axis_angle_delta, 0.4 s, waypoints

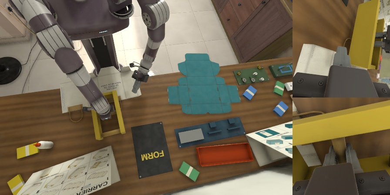R 521 -13 65, 0 0 -100, 100 0 0, 23. L 421 171 82, 62 -54 -57, 6 -69 72, 0. Base. Camera 734 95 907, -29 15 -94, 26 96 8

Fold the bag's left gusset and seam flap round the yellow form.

right position: -0.4 0.1 0.4; rotation: -0.17 -0.98 0.03 0.3; gripper: 1.3
left position: -0.5 0.0 0.2; rotation: -0.14 -0.99 0.07 0.3
base: -7.4 2.6 0.1
